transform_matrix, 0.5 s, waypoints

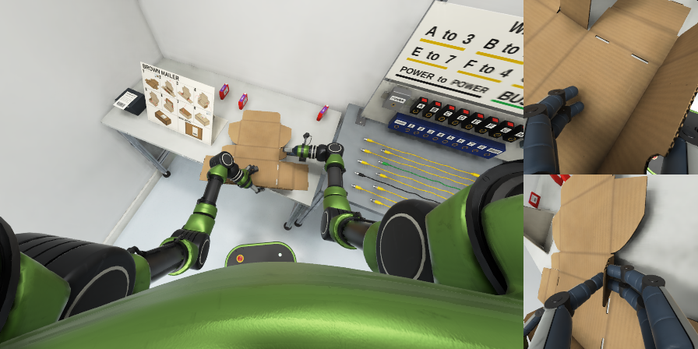R 600 -175 841, 50 50 -71, 8 -84 -53, 0, tips 0 -13 143, 12 3 144, -12 0 146. L 477 -18 800, 28 -52 -80, -94 -32 -11, 86, tips 0 54 145, 12 -53 147, -12 -45 146. Base. Camera 93 -6 1678, 42 -4 -91, -8 -100 0
right matrix: 0.865 0.079 0.496 0.600 -0.208 -0.843 0.496 -0.175 0.457 -0.532 -0.713 0.841; gripper: 0.000; thumb: 0.000 -0.013 0.143; index: 0.012 0.003 0.144; middle: -0.012 0.000 0.146
left matrix: 0.202 -0.939 0.278 0.477 -0.787 -0.324 -0.525 -0.018 0.583 -0.113 -0.805 0.800; gripper: 0.086; thumb: 0.000 0.054 0.145; index: 0.012 -0.053 0.147; middle: -0.012 -0.045 0.146
base: 0.000 0.000 0.000

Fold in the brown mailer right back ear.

right matrix: 0.612 -0.060 0.789 0.567 -0.107 -0.994 0.007 -0.139 0.784 -0.089 -0.614 0.854; thumb: 0.000 0.008 0.132; index: 0.012 -0.010 0.137; middle: -0.012 -0.021 0.134
left matrix: 0.228 -0.944 0.238 0.471 -0.782 -0.323 -0.532 -0.019 0.580 -0.065 -0.812 0.790; gripper: 0.071; thumb: 0.000 0.054 0.146; middle: -0.012 -0.033 0.148
